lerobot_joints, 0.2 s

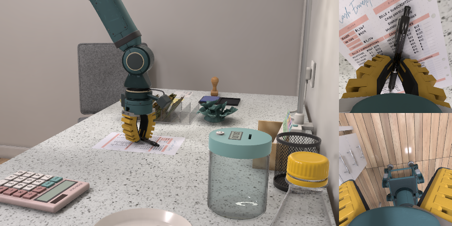R joints -26 49 -10 81 -14 58 28, 606 2 252, 0 0 -100, 0 -100 0, 87. L joints 87 43 -5 88 7 30 -39, 56 718 17, 0 0 -100, 83 -55 0, 10. Torso joints 109. Camera 1039 1051 325, -94 -24 -23, -25 97 1
{"right_j1.pos": -26.3, "right_j2.pos": 49.4, "right_j3.pos": -9.5, "right_j4.pos": 80.5, "right_j5.pos": -13.7, "right_j6.pos": 58.1, "right_j7.pos": 27.7, "right_grip.pos": 100, "left_j1.pos": 87.1, "left_j2.pos": 43.0, "left_j3.pos": -5.0, "left_j4.pos": 87.7, "left_j5.pos": 7.0, "left_j6.pos": 29.5, "left_j7.pos": -39.3, "left_grip.pos": 12, "t1.pos": 109.3}

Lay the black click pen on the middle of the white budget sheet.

{"right_j1.pos": -26.3, "right_j2.pos": 49.4, "right_j3.pos": -9.5, "right_j4.pos": 80.5, "right_j5.pos": -13.7, "right_j6.pos": 58.1, "right_j7.pos": 27.7, "right_grip.pos": 100, "left_j1.pos": 87.1, "left_j2.pos": 43.4, "left_j3.pos": -4.9, "left_j4.pos": 87.5, "left_j5.pos": 7.0, "left_j6.pos": 29.2, "left_j7.pos": -39.3, "left_grip.pos": 10, "t1.pos": 109.4}
